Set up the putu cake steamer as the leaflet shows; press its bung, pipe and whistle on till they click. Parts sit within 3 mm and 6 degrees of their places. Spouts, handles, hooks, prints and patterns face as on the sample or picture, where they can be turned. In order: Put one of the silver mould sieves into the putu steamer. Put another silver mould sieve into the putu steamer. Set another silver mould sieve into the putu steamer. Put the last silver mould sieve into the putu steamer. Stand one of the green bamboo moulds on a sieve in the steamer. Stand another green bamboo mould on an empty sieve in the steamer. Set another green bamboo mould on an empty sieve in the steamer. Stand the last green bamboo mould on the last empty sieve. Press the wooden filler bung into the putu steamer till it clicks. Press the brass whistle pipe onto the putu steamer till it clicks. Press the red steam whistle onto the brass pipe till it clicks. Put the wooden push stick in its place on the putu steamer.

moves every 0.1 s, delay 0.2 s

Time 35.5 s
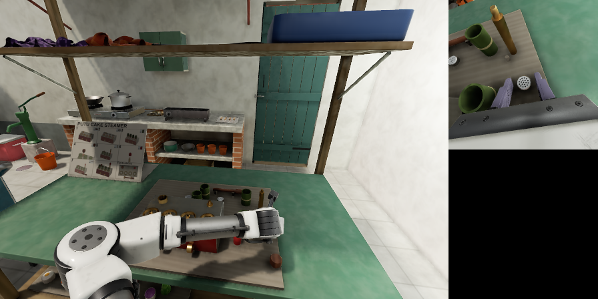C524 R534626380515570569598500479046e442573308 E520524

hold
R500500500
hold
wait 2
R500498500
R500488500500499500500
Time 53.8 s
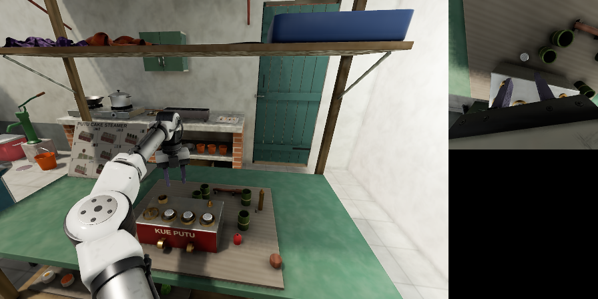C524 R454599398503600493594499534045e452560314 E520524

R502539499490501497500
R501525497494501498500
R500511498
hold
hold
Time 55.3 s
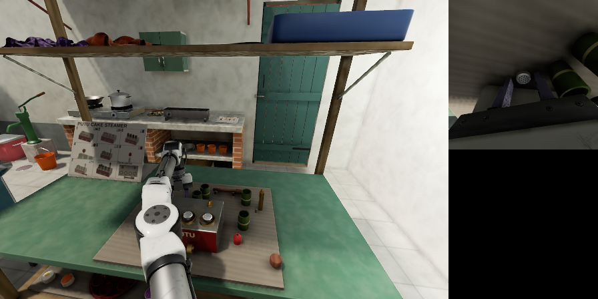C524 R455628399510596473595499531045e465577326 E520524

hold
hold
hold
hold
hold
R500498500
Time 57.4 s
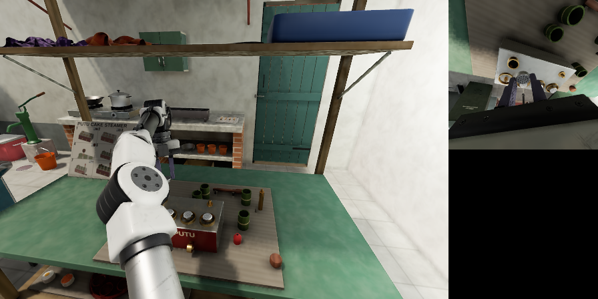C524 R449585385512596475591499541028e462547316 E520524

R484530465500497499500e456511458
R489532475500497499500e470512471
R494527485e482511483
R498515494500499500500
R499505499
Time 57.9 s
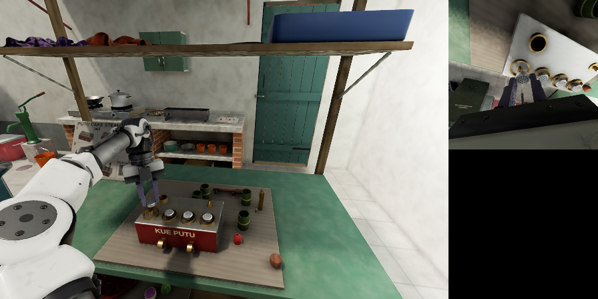C524 R441597367514596476588499547028e439547293 E520524

hold
hold
R499504500
R499507500
R499509500
R499508500
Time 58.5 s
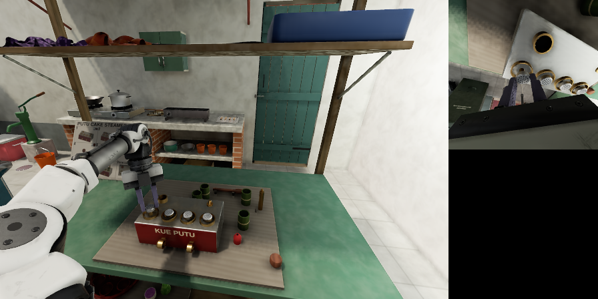C524 R441600367514596476588499547028e436548291 E520524

R500505500
hold
hold
R500501500500500500510
hold
hold
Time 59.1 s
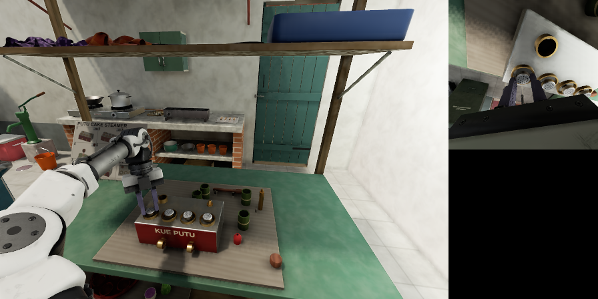C524 R440603367514596476588499547028e436550291 E520524

hold
R502494500502501500518
R506482502504502501500
R516476503509504502500e496494489
R530478503514506503500e489501483
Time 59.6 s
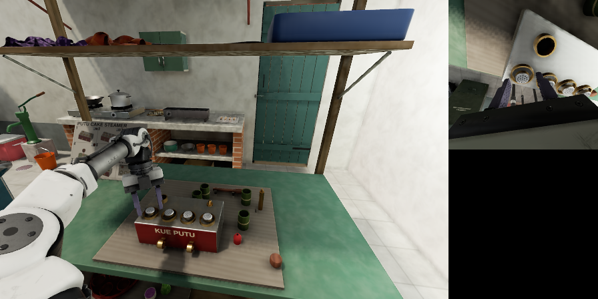C524 R441601367513596477589499546056e435550291 E520524

R539484503517507503500e488501480
R543488503517507503500e489506484
R545491503517507503500e490509488
R546494504518508503500e490515494
R546496503518508504500e493512496
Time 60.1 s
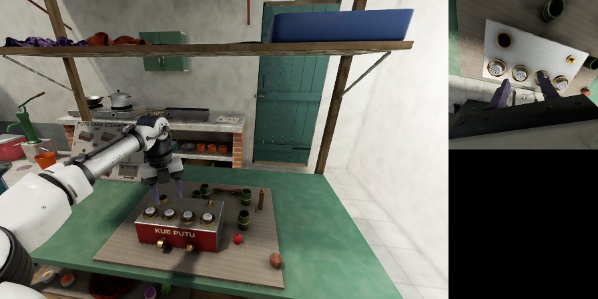C524 R458592369506600502593494535056e431549283 E520524

R546498503518508503500e496507497
R546500503518507503500e499501498
R546502503518507503500e501499501
R547505503517508503500e502498503
R546507503517508503500
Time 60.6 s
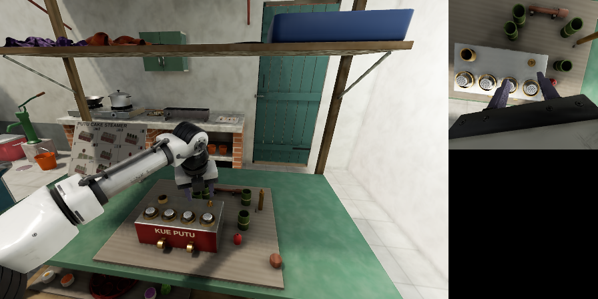C524 R483590371501594535598492520056e428553281 E520524

R544511503518508504500
R543515502518508504500
R539521502518508503500
R534527503518508503500
R525530502516507503500e501515513
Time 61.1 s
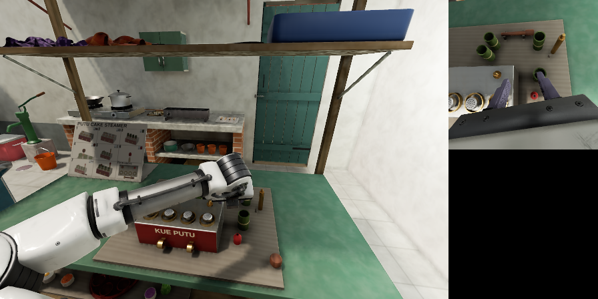C524 R506596372502578563600495503056e430553285 E520524

R515527502513505502500e499516509
R506519501509504501500
hold
R500502500
hold
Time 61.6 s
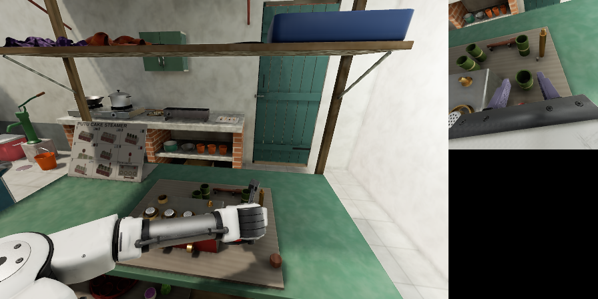C524 R516609373506562579600500493056e431561291 E520524

hold
R500508505
R500515510500500501500
R500517512
R500514510
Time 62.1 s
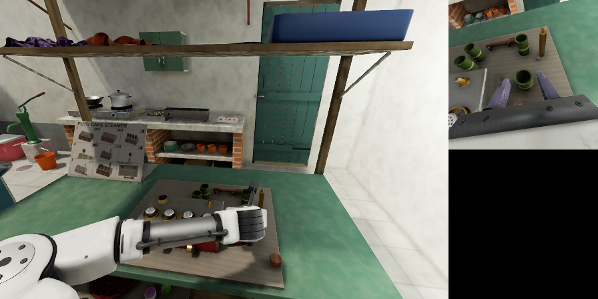C524 R516611375506562579600500492056e431562291 E520524

R501513508
R500512507
R500508504
hold
hold
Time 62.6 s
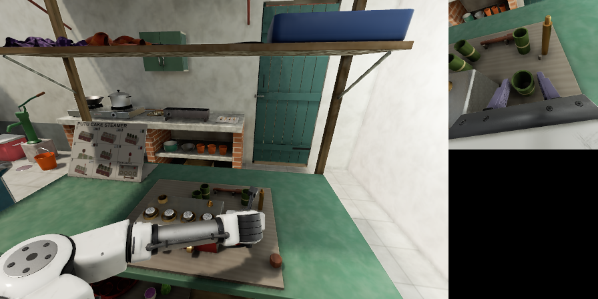C524 R516618379505562579600501493056e432567295 E520524

R500500500500500500479
hold
hold
hold
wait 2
R500498500
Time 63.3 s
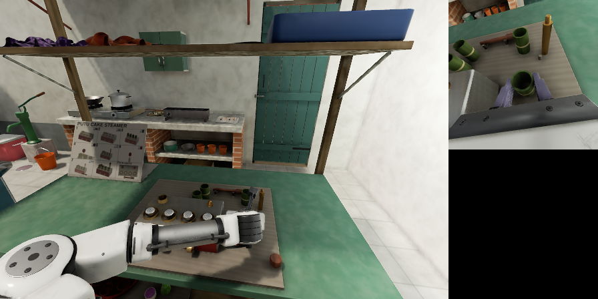C524 R516618380505562579600501493040e432568296 E520524

R500488500500499500500
R499476499
R494463498500497500500
R487455497500495500500
R478453495500495500500
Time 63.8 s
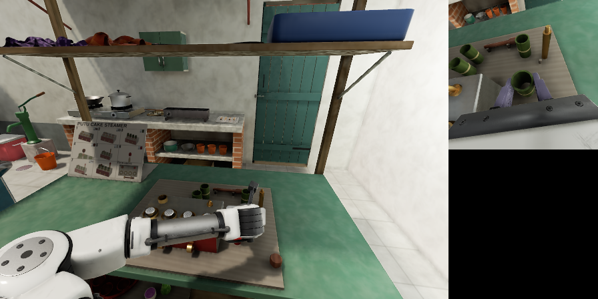C524 R515612379504562579600501494039e433565295 E520524

R469457492500495500500
R460464489500494500500
R455471487501494500500
R451480486500494500500e484496453
R449487485500495500500
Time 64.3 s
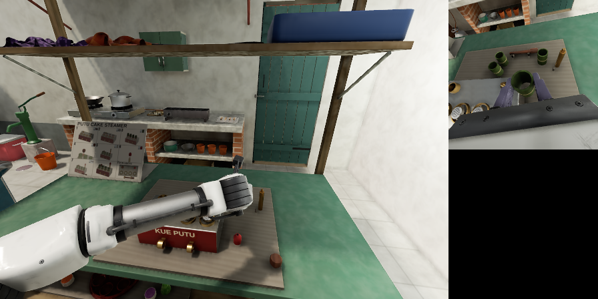C524 R500590375497562579600501504039e428553281 E520524

R450495485500495500500
R454502487500495500500
R464509490500495500500
R474514493500496500500
R486511496
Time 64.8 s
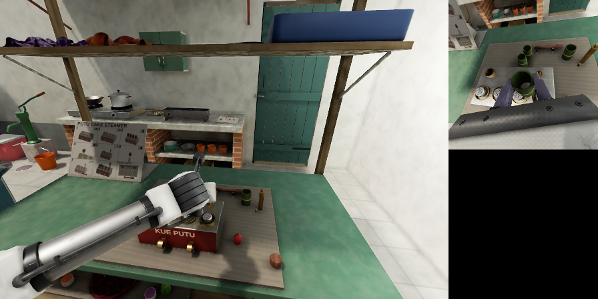C524 R475586367490561578599500513039e421556257 E520524

hold
hold
hold
R500504500
R501508501
